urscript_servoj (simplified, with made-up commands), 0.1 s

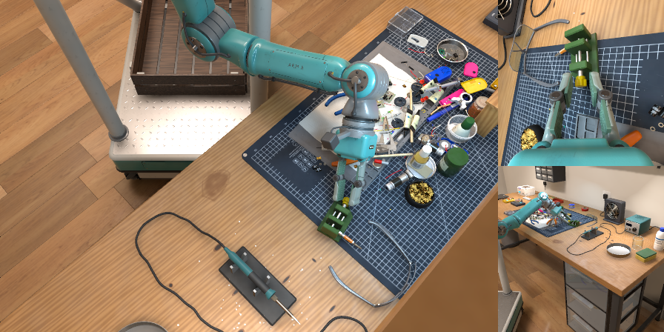R joints -57 16 93 -45 -84 -84, 783 437 32, 77 -11 -63, -49 -74 -46, 24. Camera 1132 247 858, -45 -1 -89, -1 100 -1
servoj([-0.9897, 0.2867, 1.6153, -0.7810, -1.4637, -1.4628])
rq_move(190)

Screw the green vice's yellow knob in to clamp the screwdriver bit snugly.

servoj([-0.9862, 0.3925, 1.5004, -0.7666, -1.6391, -1.6341])
